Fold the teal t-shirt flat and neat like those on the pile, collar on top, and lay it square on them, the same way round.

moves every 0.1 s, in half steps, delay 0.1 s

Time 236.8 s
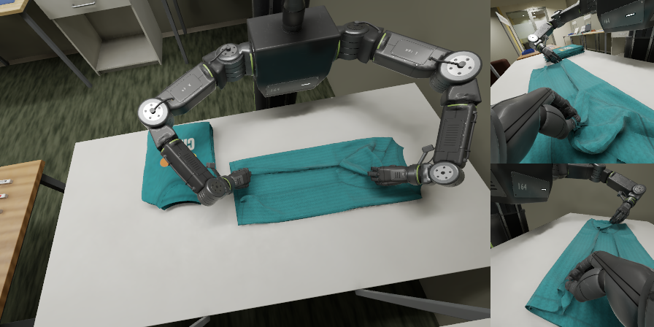C563 R480695341491580559599500515000t515540602i517551607m504547605r490545602l476546592e420635364 L602692336493588547600504508000t508457600i518455605m504449607r489455602l477455591e640627381

Rt498490501i500501499m499503500r500504500l500505500 Lt506514503i499495500m500501498r500496500l500495500
Rt500495500i500503500m500503500r500503500l500505500 Lt502506501i500496500m500497500r500497500l500495500
Rt500499500 Lt499501499i500498500l500496500
Lt498498499
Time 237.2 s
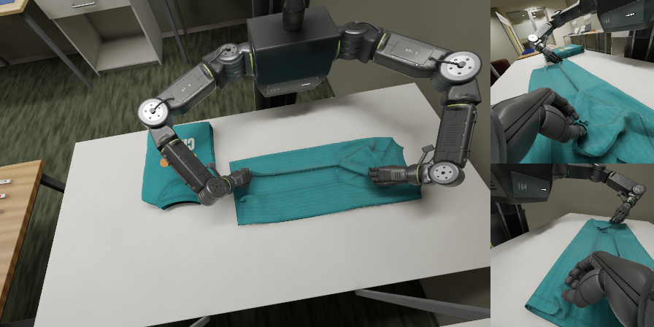C563 R480695341491580559599500515011t512526605i518549605m503550605r490550602l477552592e420635364 L602692335493588547600504508012t514475605i517449605m504451605r489450602l477449592e640627381

Rt500499500i500504500m500503500r500503500l500503500 Lt499500499i500498500m500497500r500497500l500497500
Rt500498500r500503500 Lt499502500m500497500r500497500l500497500
Lr500497500
hold
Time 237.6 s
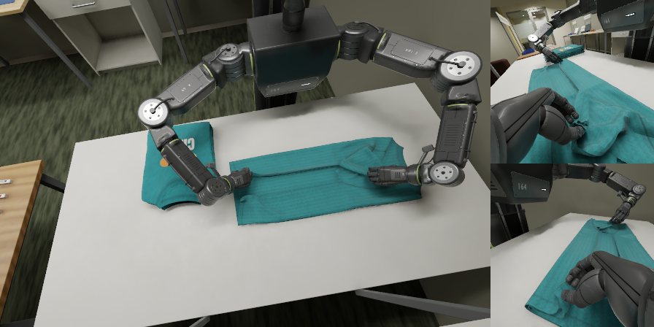C563 R480695341491580559599500515014t512526605i518553605m503553605r490553602l476555592e420635364 L602692335493588547600504508014t513474604i517447605m504447605r489447602l477445592e640627381

Rt500498500i500502500m500502500r500502500l500502500 Lt500502500i500497500m500498500r500497500l500498500
Rt500497500i500503500m500503500r500503500l500503500 Lt500503500i500497500m500497500r500497500l500497500
hold
hold
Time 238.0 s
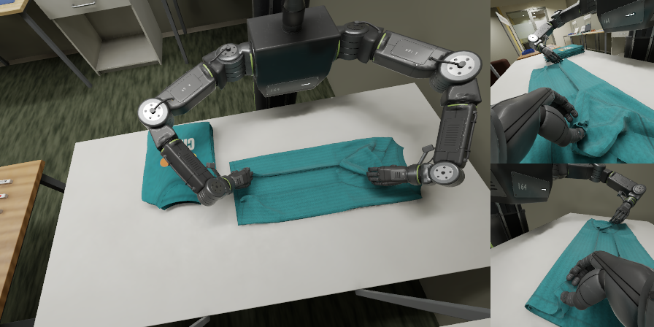C563 R480695341491580559599500515020t512523605i518556605m503556605r490556602l476558592e420635364 L602692335493588547600504508020t512477605i517444605m504444605r489443602l477442592e640627381

Rt500498500i500502500m500502500r500502500l501502500 Lt500502500i500498500m500498500r500498500l500498500
Rt500497500i500503500m500503500r500503500l501503500 Lt500503500i500497500m500497500r500497500l500497500
hold
Rl500502500
Rt500498500i500502500m500502500r500502500l500502500 Lt500502500i500498500m500498500r500499500l500498500
Rt500496500i500503500m500503500r500503500l500503500 Lt500504500i500497500m500497500r500497500l500497500
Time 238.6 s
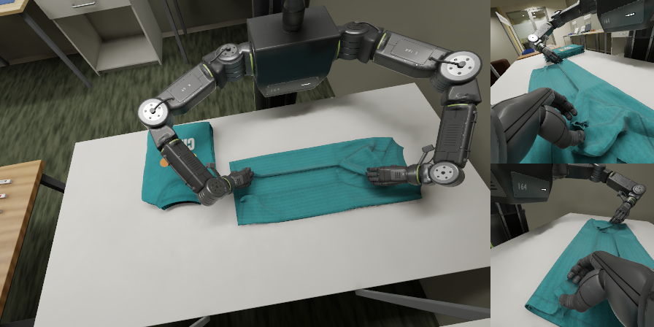C563 R480695341491580559599500515027t512520605i518560605m503559605r489560602l477562592e420635364 L602692335493588547600504508027t512481605i517441605m504440605r489440602l477438592e640627381

Rl500503500 Li500497500
hold
Ri500501500m500502500r500502500l500502500 Li500498500m500498500r500498500l500498500
R501490502493500498500t501499500i500501500 L500490504493498498500
R501480504484500497500t501498500i500502500m500502500r500502500l500502500 L498478505488498496500t501502500i500498500m500498500r500498500l500498500
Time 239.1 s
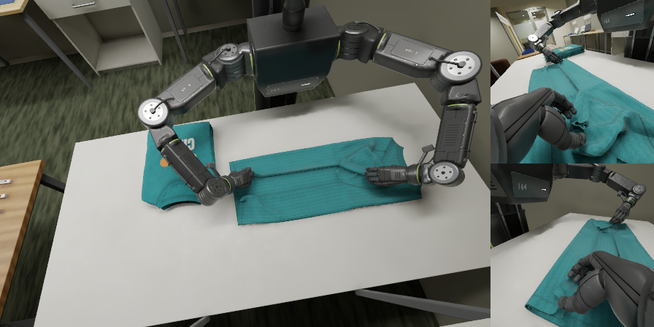C563 R480695341491580559599500515034t512516605i518563605m503562605r489563602l477565592e420635364 L602692335493588547600504508034t512484605i517437605m503437605r489437602l477435592e640627381

R501466504477500496500 L498462507483498496500
R501458504475500496500t500498500i500502500m500502500r500502500l500502500 L496452508482496496500t500502500i500498500m500498500r500498500l500498500
R501458504475500496500t500498500 L497454510482496496500t500502500
R501464504477500496500 L495462510482496496500
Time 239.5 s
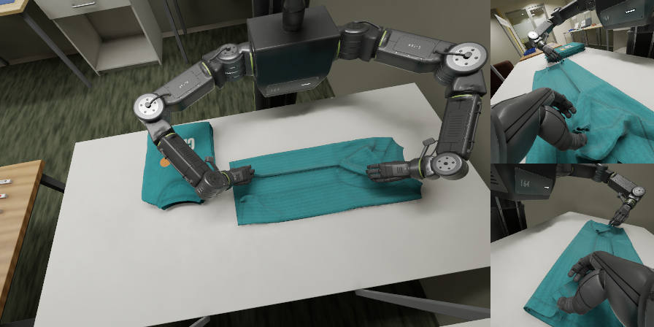C563 R481691341492586550599500515038t513514605i518565605m503565605r489565602l477567592e416633368 L602687336495592539600502509038t513486605i517435605m503435605r489435602l477433592e644623386

R503474507477500496500 L495474515482498496500
R502482512474500495500i500501500r500501500 L491484521482498496500l500499500
R503488518473500495500 L488490530480498499500
R502490527473500495500 L486494537480498499500
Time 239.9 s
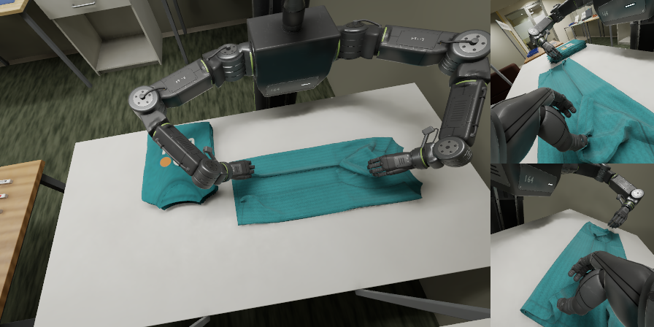C563 R481686342495593536599500515040t513513605i518565605m503566605r489566602l477568592e413631374 L601682338496596528599501511040t513487605i517435605m503434606r489434602l477432592e648620393

R503492535473500495500 L485494546480498497500
R502492540474500495500t500499500m500501500l500501500 L484496555480498497500t500501500i500499500m500499500r500499500e528516562
R502494546475500496500 L481494563480498497500e528520570
R502494551475500496500 L478496568480498499500
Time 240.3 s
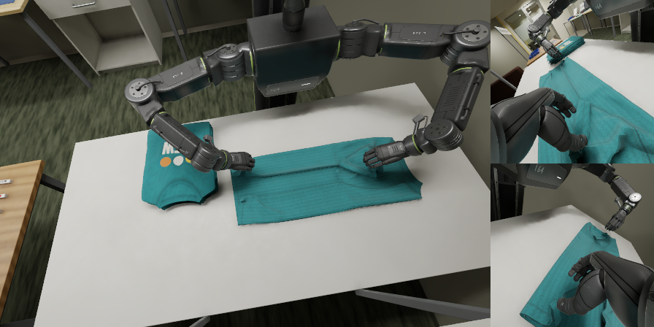C563 R482685346497598520599500515040t513513605i518566605m503566605r489566602l477568592e408631383 L599681345498599515599500512040t513487605i517434605m503434606r489434602l477432592e653620403

R502496557473500497500 L476496573480498499500
R502498557475500496500 L476498573482498498500
R503498542483500496500 L482498554489498498500
hold
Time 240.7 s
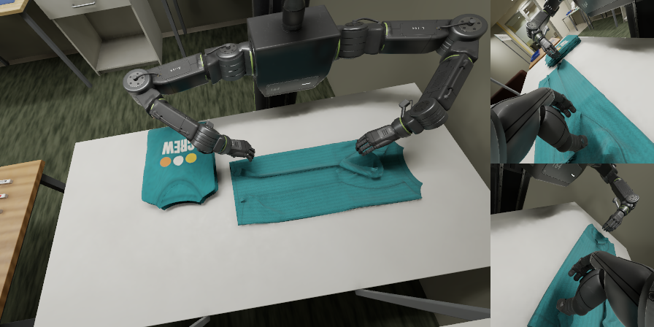C563 R482684355499600504599500514041t513512605i518566605m503566605r489566602l477568592e403632394 L595681356499600503599500514042t513488605i518434605m503433606r489433602l477432592e657625417

hold
R500502500500500500500 L500500500
hold
hold
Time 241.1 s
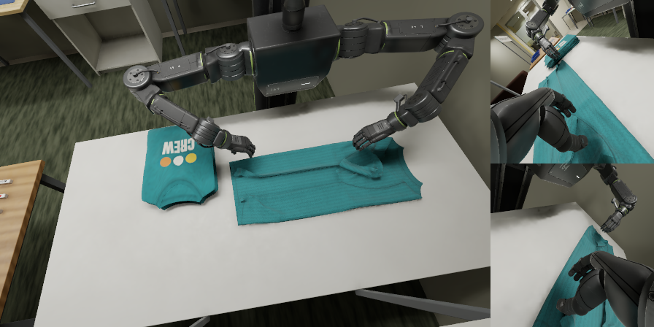C563 R482684357500600500599500514041t513512605i518566605m503566605r489566602l477568592e403632397 L593681359500600501599500514042t513488605i518434605m503433606r489433602l477432592e658626421

R499498503
hold
hold
R498498501
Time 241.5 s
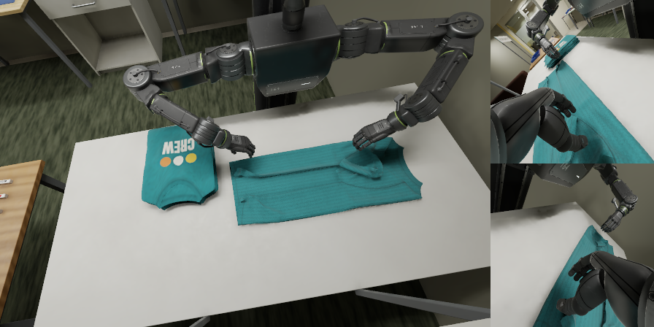C563 R482684357500600500599500514041t513512605i518566605m503566605r489566602l477568592e403632398 L593680360500600501599500514042t513488605i518434605m503433606r489433602l477432592e658626421

hold
hold
hold
R498520501 L496522501
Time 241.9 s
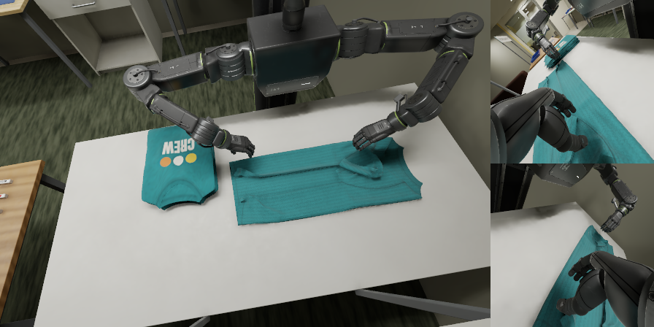C563 R482684357500600500599500514041t513512605i518566605m503566605r489566602l477568592e403632398 L593680360500600501599500514042t513488605i518434605m503433606r489433602l477432592e658626421

R496538501 L492544501
R496548501 L489556500
R496546501 L489554498497500499500
R496540501 L490548497
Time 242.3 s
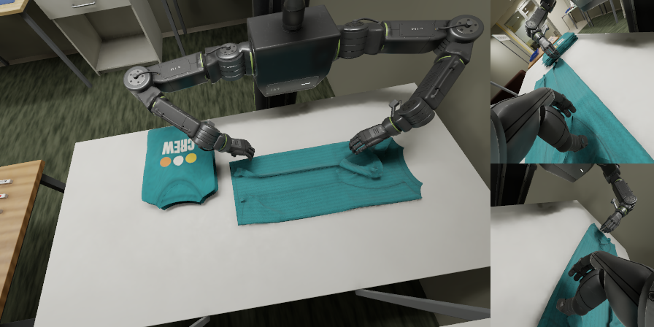C563 R482690357500600500599500514041t513512605i518566605m503566605r489566602l477568592e403633397 L592688359500600501599500514042t513488605i518434605m503433606r489433602l477432592e658627419

R496534501498500501500 L492542496
R498526501 L495532498
R499518498 L497524497i500499500r500499500l500499500
R500512494 L499516492
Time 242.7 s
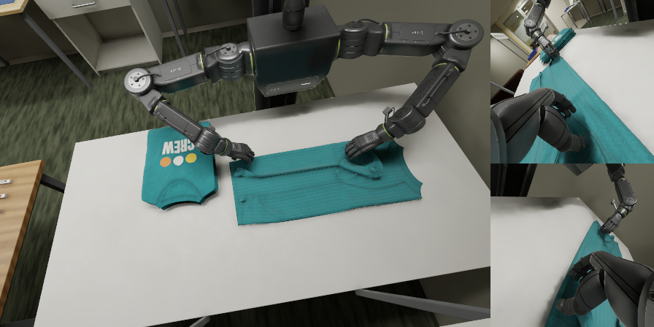C563 R481696357500600500599500515041t513512605i518566605m503566605r489566602l477568592e403634396 L591695358500600500599500514042t513488605i518434605m503433606r489433602l477432592e657628415

R498506490 L503510484t500501500m500499500l500499500
R501502485 L504506475i500499500
R501500480 L506502470t500502500i500498500m500498500r500498500l500498500
R503500480 L507502467
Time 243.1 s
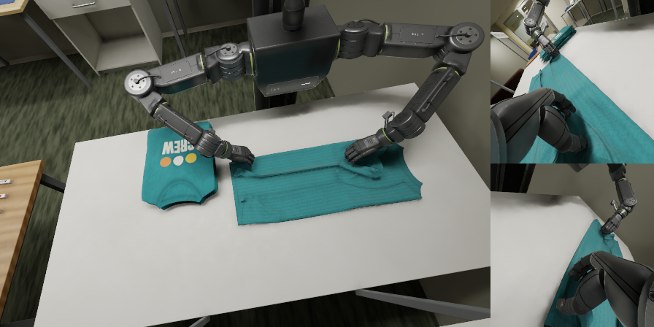C563 R481698355500600500599500514041t513512605i518566605m503566605r489566602l477568592e403634394 L591697355500600500599500514043t513488605i518433605m503433606r489432602l477431592e656628412

R500500478 L507500467498500501500t500502500i500498500m500498500r500498500l500498500
R501500480 L507500467
R500500478 L509498467497498499500t500502500i500498500m500498500r500498500l500498500
R500500478 L508500465497498499500t500502500
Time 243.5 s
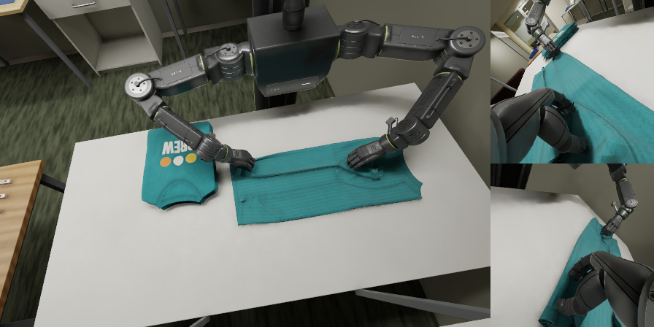C563 R481698351500600500599500515041t513512605i518566605m503566605r489566602l477568592e404634391 L593697349500600500599500514047t512490605i518431605m503431605r489430602l476428592e655628408

R500500477 L509498462t500503500i500498500m500498500r500498500
R500500477 L509498460496498500500t500502500
R501500474e508494476 L511498460t500502500i500498500m500498500r500498500l501498500
R501500474e509492473 L511500460
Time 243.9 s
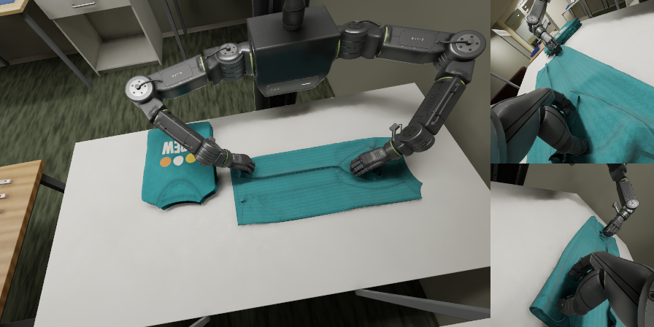C563 R481698346500600500599500515041t513512605i518566605m503566605r489566602l477568592e406634388 L594697342500600498599500515051t512493605i518429605m503429605r489428602l476427592e654628404

R501500474 L510500458t500502500i500498500m500498500r500498500l501499500
R499500475 L510500458l500499500
R499500475 L511498460496500500500t500502500i500498500m500498500r501498500
R500500477 L511498460496498500500t500502500
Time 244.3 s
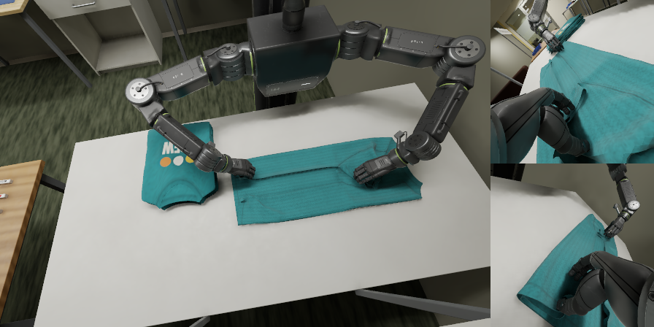C563 R481698341500600500599500515041t513512605i518566605m503566605r489567602l477568592e407633384 L596697334500600498599500516055t512494605i518427605m503427605r489426602l477425592e652629399

R500500477 L511498462t500502500i500498500m500498500r500498500l500498499
R500498477 L511498460t500502500e486500473
R500498477 L509500462t500502500i500498500m500498500r500498500l500497499e486500473
R500500477 L509500462497498499500t500502500e483498472
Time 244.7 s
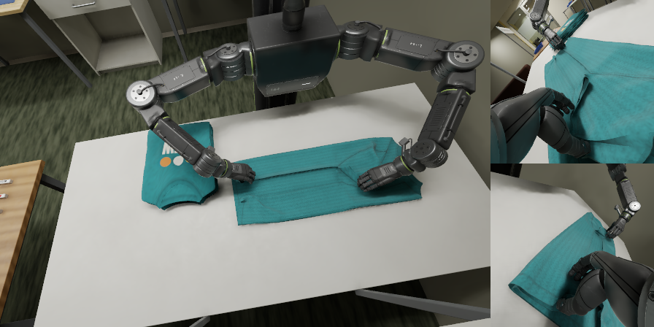C563 R481698337500600500599500514041t513512605i518566605m503566605r489567602l477568592e409633381 L598697327500600496599500516059t512496605i518425605m503425605r489425602l477425592e649630394

R500500478 L508500465496498500500t500502500i500498500m500498500r500498500
R499500481 L507498467t500502500m500498500
R500498483 L508496469t500502500i500498500m500498500r500498500l500498499
R500500483 L507498472497500499500m500498500r500498500
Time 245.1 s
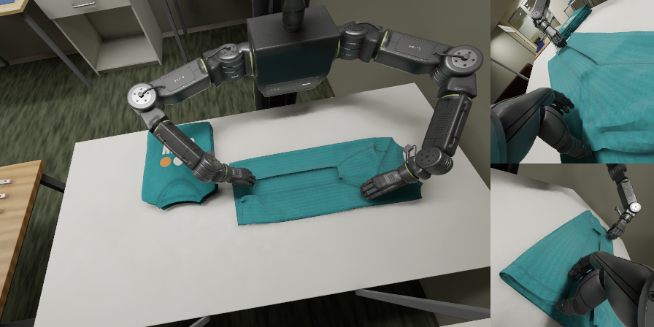C563 R481698333500600500599500514041t513512605i518566605m503566605r489567602l477568592e410633378 L599697320500600495599501517063t512499605i518423605m503423605r489423602l477421590e647630390

R500500483 L505498474t500502500i500498500m500498500r500498500l500498499
R501498485 L504498477497498499500r500498500
R500498487 L504498482497498499500
R500492489500502500500 L504494483496498500500
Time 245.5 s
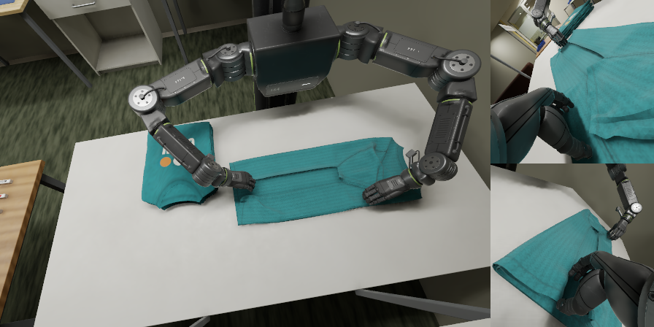C563 R481699329500600500599500515041t513512605i518566605m503566605r489567602l477568592e411633376 L600697315501600494598500517067t512501605i518421605m503421605r489420602l477422590e645631387

R499486492500506500500 L503488486494496500500
R499476492498508501500 L502476489494496500500
R500468494498508501500 L502464489494496500500
R500458494500506500500 L503456490494496500500
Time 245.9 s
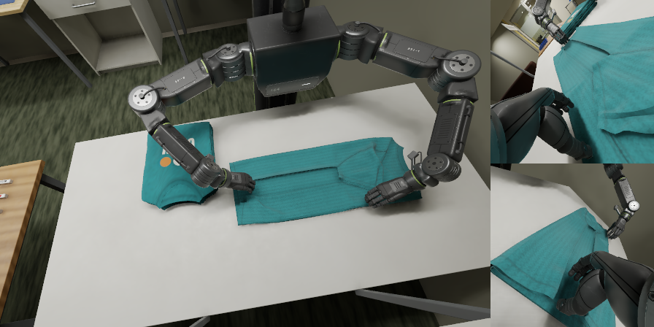C563 R481696327500600500599500511041t513512605i518566605m503566605r489567602l477568592e411632376 L601695312501600491598501519068t512501605i518421605m503421605r489420602l477422590e644630386

R502450493500506500500 L501450491494496500500e501476504
R500448494500506500500 L502448493493496498500e502472506
R500450496500506500500 L500448496496496500500
R499464498 L501464497
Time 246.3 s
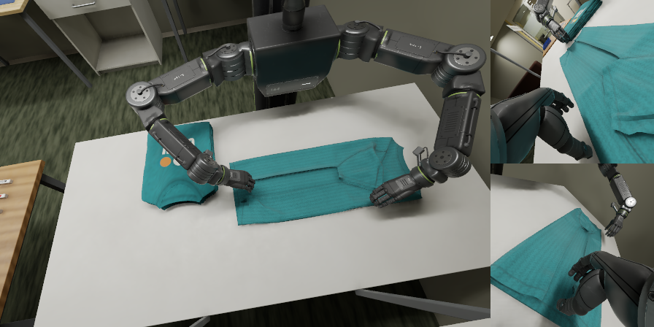C563 R481688326500600500600500507041t513512605i518566605m503566605r489567602l477568592e411630377 L601686310502599487598501522068t512501605i518421605m503421605r489420602l477422590e645626387

L500480500498498501500
R501494502500502500500
hold
hold
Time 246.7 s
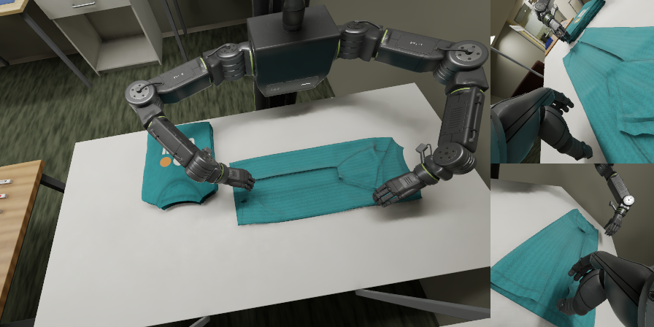C563 R481684325500600500600500506041t513512605i518566605m503566605r489567602l477568592e411629377 L601683310502599486597502523068t512501605i518421605m503421605r489420602l477422590e645625388

B500499500
B501490499
B502476499
B503464498
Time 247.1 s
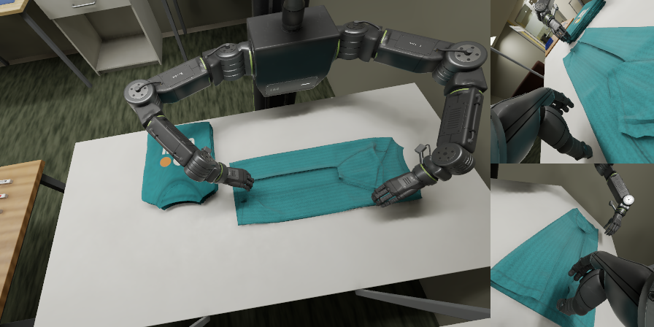C563 R479684325499600500600501505041t513512605i518566605m503566605r489567602l477568592e409630377 L599683309501599486597502523068t512501605i518421605m503421605r489420602l477422590e644625387

B503460498
B503466498
B501482499
hold
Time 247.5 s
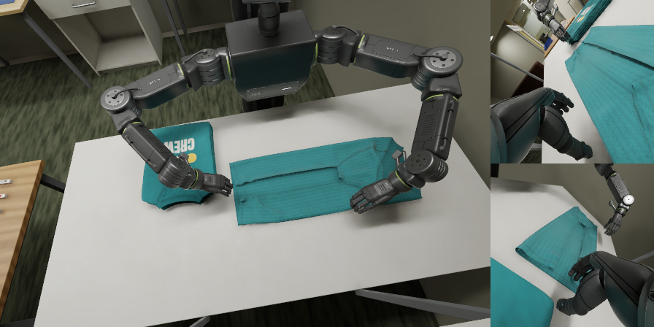C563 R461685321501600500600499505041t513512605i518566605m503566605r489567602l477568592e393630374 L581682305502599486598501522068t512501605i518421605m503421605r489420602l477422590e628625383

hold
hold
hold
R491502499
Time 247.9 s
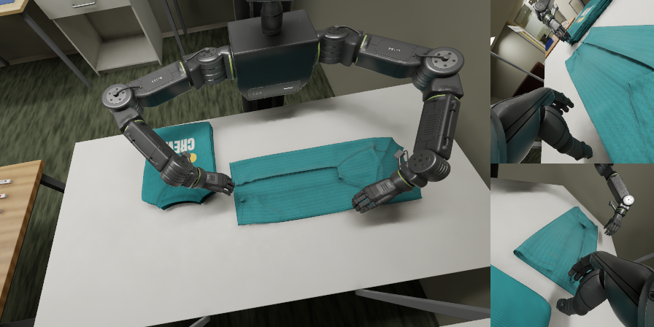C563 R464684322500600500600500505041t513512605i518566605m503566605r489567602l477568592e393629374 L584683305501599486597502522068t512501605i518421605m503421605r489420602l477422590e627625383

hold
hold
hold
hold
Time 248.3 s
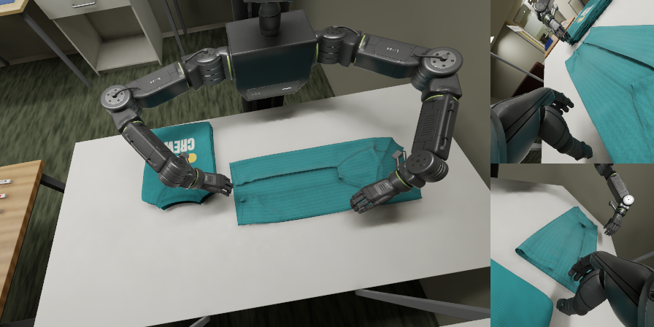C563 R463684322500600500600500505041t513512605i518566605m503566605r489567602l477568592e392630374 L583683305502599486597502522068t512501605i518421605m503421605r489420602l477422590e627625383

hold
R500500506 L463494499502500499500i500501500m500501500r500501500l499499500
R502502512 L430488496504502500500t500495501i500502501r500503500l499500500
R504502516500498500500 L404486493506502500500t501481501i500509501m500505500
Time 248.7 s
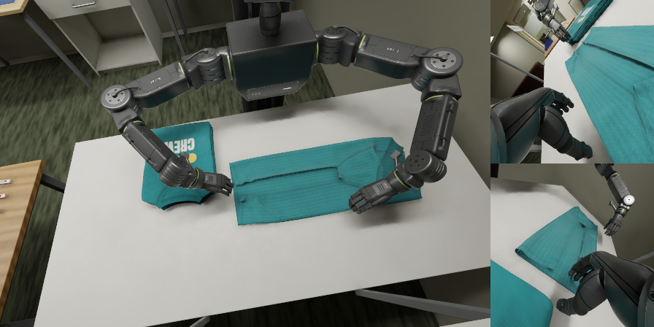C563 R463684322500600500600500505041t513512605i518566605m503566605r489567602l477568592e392630374 L580682305502599487598501522067t512501605i518421605m503421605r489420602l477422590e627624383

R504504518t500501500r500499500l500499500 L399486493506502500500t500497500i500504500m500504500r500504500l500502501e459482453
R508504521i500499500m500499500 L399488493507502502500t500501499i500501499e454482451
R509504524500498500500i499500500m501500500 L402490494505502502500t500505499i500500499m500503500r500504500l500503501e452484452
R510504526t500506500i500497500m500498500 L404492495505502502500t500494500i500502500e451488454
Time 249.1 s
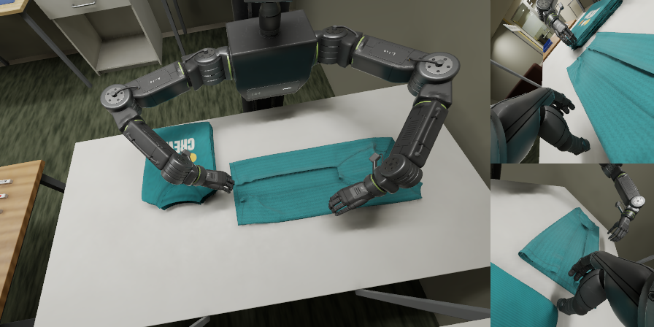C563 R464685325500600500600500506041t513513605i518566605m503566605r489566602l477568592e392630375 L562680303501600491598501521057t513495605i518426606m503425605r490424602l477423591e620622375

R508504527500496500500t500502500i500498500r500499500 L404494495504502500500t501480498i500510500m500506499r500503500l500503500e446490454
R509506529t500506499i500496500m500498500l500499500 L406494495505502502500t500499500i500502500m500502500r500502500e445496455
R509506531t500499500i500500501m501500500r500499500 L406496495507502502500t500492499i500507500m500506500r500503500l500503500e441498456
R512506532500498500500i500500501m500499500l500499500 L408496494507502502500t500508500i500498500m500501500e437498457
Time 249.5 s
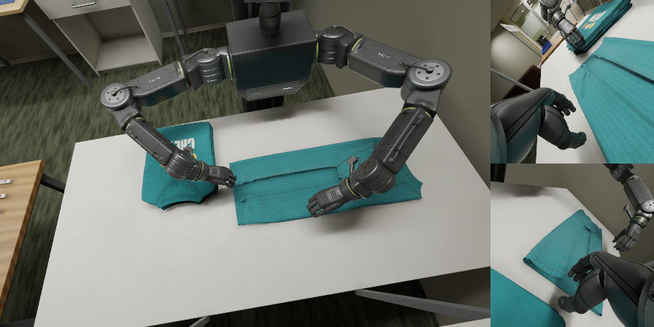C563 R465686330500600500600500507034t513517604i518563605m503564605r489565602l477567592e391630377 L545679302501600495598500520042t513485605i518431606m503429605r490428602l477427591e611619367

R512506532500496500500t500498500i500501500m500499500r500499500l500498500 L409498496504502500500t500503500i500501500m500502500r500503500l500503500e436498460
R512508532i500499499 L411496495504502500500e435500462
R510508533500496500500t500501500m500499500r500498500 L411498497505502502500t500501500i500501500m500502500r500503500l500502500e434502465
R511508534i500499500m500499500 L411500497
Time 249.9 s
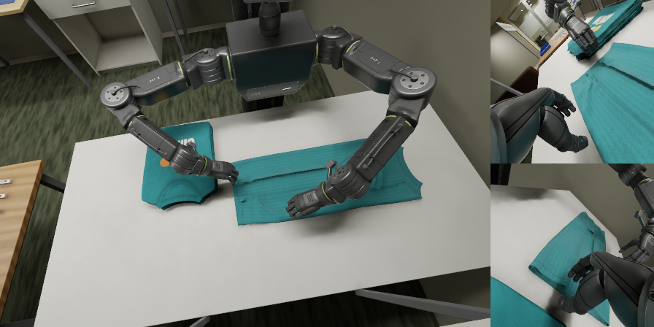C563 R467688335500600500600500509035t513516604i518563605m503564605r489564602l477565592e390631379 L528679301501600499598499518044t513489605i518432606m503432605r490431602l477430591e600619359

R511506534500496500500t500500501i500501500m499500500l500499500 L414504498501502502500t500499500i500502500m500502500r500502500l500502500
R512506532t500506500i500497500m500498500 L416506497t500494500i500503500r500502500
R512506532t500501500i500499500m500499500 L416510497498502501500t500498500m500502500r500502500l500502500
R511506530500498500500 L418514497t500494499i500504499e428514478
